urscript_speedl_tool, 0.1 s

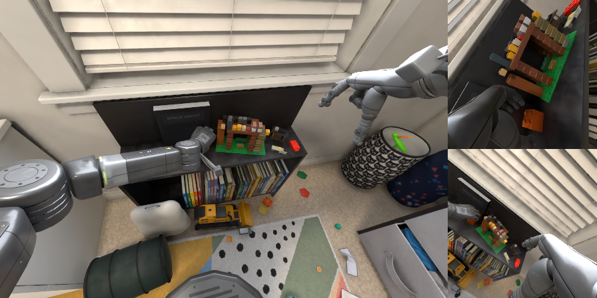R 274 247 281, 0 100 0, -22 0 98, 96, tips 15 -12 123, 23 106 124, 6 106 125, -10 41 66, -21 39 60. L -42 562 437, -19 90 40, -52 26 -81, 60, tips 14 -10 124, 21 -84 125, 4 -85 125, -12 -85 122, -28 -87 109. Camera 628, 6 80 60, 100 -7 0

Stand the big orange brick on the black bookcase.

speedl(in_tool([0.000, 0.000, 0.000, 0.00, 0.00, 0.00]), a=5) # right
rq_move(0) # right
set_thumb([0.000, 0.000, 0.000]) # right
set_index([0.000, 0.000, 0.000]) # right
set_middle([0.000, 0.000, 0.000]) # right
set_ring([0.000, 0.000, 0.000]) # right
set_little([0.000, 0.000, 0.000]) # right
speedl(in_tool([0.006, 0.006, 0.005, 0.29, -0.13, 0.61]), a=5) # left
rq_move(96) # left
set_thumb([0.000, 0.000, 0.000]) # left
set_index([0.000, 0.000, 0.000]) # left
set_middle([0.000, 0.000, 0.000]) # left
set_ring([0.000, 0.000, 0.000]) # left
set_little([0.000, 0.000, 0.000]) # left
